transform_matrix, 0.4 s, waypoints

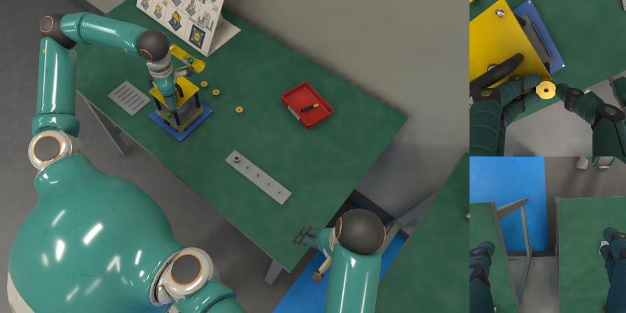R 322 -427 203, 1 1 -100, 0 100 1, 126, tips 0 -75 146, 12 74 147, -12 74 147. L 418 164 152, 0 0 -100, -55 -83 0, 16, tips 0 17 145, 12 -16 146, -12 -16 146. Base. Camera 97 -376 968, 33 31 -89, 65 -76 -2
right matrix: -1.000 0.001 0.008 0.322 0.001 1.000 0.009 -0.427 -0.008 0.009 -1.000 0.203; gripper: 0.126; thumb: 0.000 -0.075 0.146; index: 0.012 0.074 0.147; middle: -0.012 0.074 0.147
left matrix: 0.832 -0.554 0.001 0.418 -0.554 -0.832 0.005 0.164 -0.002 -0.004 -1.000 0.152; gripper: 0.016; thumb: 0.000 0.017 0.145; index: 0.012 -0.016 0.146; middle: -0.012 -0.016 0.146
base: 0.000 0.000 0.000

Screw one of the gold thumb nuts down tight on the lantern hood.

left matrix: 0.991 0.132 -0.002 0.419 0.132 -0.991 0.004 0.164 -0.002 -0.004 -1.000 0.152; gripper: 0.020; thumb: 0.000 0.019 0.145; index: 0.012 -0.017 0.146; middle: -0.012 -0.017 0.146
